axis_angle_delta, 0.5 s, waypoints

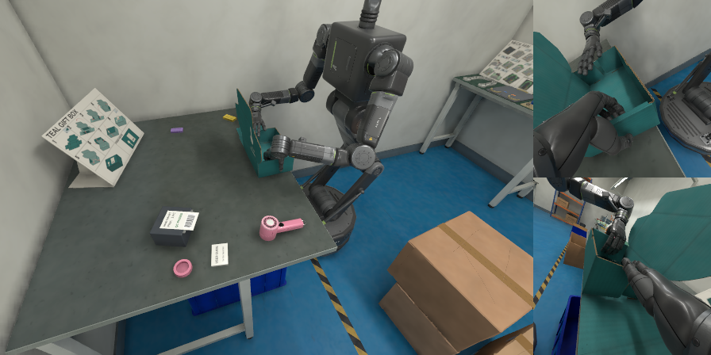R 385 -146 821, 2 45 -89, 41 81 42, 29, tips 55 104 73, 27 143 97, 5 154 102, -15 150 90, -50 122 83. L 381 121 836, -16 0 -99, -2 100 0, 33, tips 15 -24 124, 21 -70 125, 4 -75 125, -12 -73 121, -28 -71 110. Base. Camera 735 918 1569, -25 -69 -68, -94 33 2

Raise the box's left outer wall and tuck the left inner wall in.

right position: -0.1 -0.1 -0.6; rotation: -0.55 0.83 -0.08 1.6; gripper: 3.1; thumb: 0.2 -0.1 0.1; index: 0.0 0.0 0.0; middle: 0.0 0.0 0.0; ring: -0.2 -0.5 0.7; little: 0.0 0.0 0.0
left position: 0.1 0.5 0.0; rotation: -0.99 -0.14 0.01 2.4; gripper: 1.0; thumb: 0.0 -1.4 -0.3; index: 0.0 1.0 -0.2; middle: 0.0 0.6 -0.1; ring: 0.0 0.1 0.0; little: 0.0 0.4 0.0
base: 0.0 0.0 0.0
